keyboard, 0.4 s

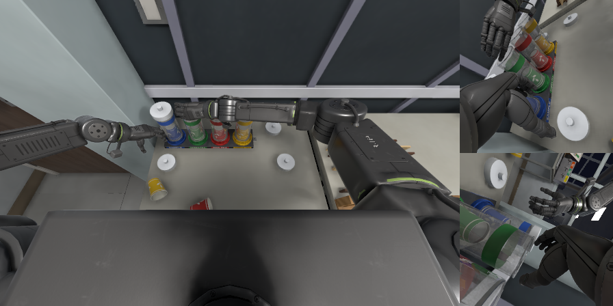R -162 457 430, -46 39 80, -87 1 -50, 60, tips 13 3 104, 18 75 105, 3 75 105, -11 75 102, -23 77 91. L -296 526 302, 0 100 0, -78 0 -62, 75, tips 13 5 104, 18 -83 105, 3 -83 105, -10 -83 102, -23 -82 89. Base. Head 0 63. Camera 648, 0 89 45, 100 0 0

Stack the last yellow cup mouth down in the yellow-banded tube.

R> d1 r5 k1 e1 L> r3 k1 l1 x2 thumb 0 -2 0 index 0 3 0 middle 0 3 0 ring 0 3 0 little 0 2 1
